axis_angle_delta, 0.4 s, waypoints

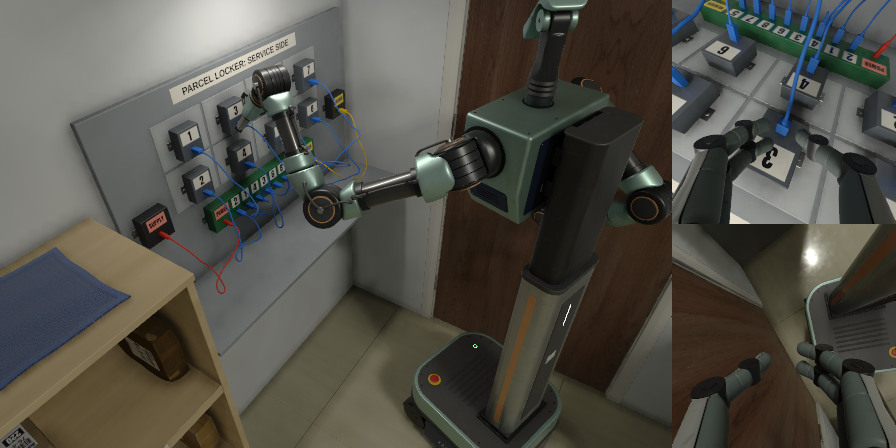R 0 -259 695, -28 -13 -95, 16 97 -18, 27, tips 0 -23 145, 12 22 147, -12 21 146. L 632 469 1271, 74 2 -67, -36 86 -37, 25, tips 0 21 145, 12 -22 147, -12 -19 146. Base. Camera -489 983 1849, 64 -45 -62, -61 -79 -5

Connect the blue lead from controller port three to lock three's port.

right position: 0.0 0.0 0.0; rotation: 0.62 -0.79 0.00 0.1; gripper: 2.7; thumb: 0.0 0.0 0.0; index: 0.0 0.0 0.0; middle: 0.0 0.0 0.0
left position: -4.5 -2.0 2.7; rotation: -0.11 -0.43 -0.90 1.1; gripper: 5.1; thumb: 0.0 1.3 0.1; index: 0.0 -1.1 0.0; middle: 0.0 -1.5 0.1
base: 0.0 0.0 0.0
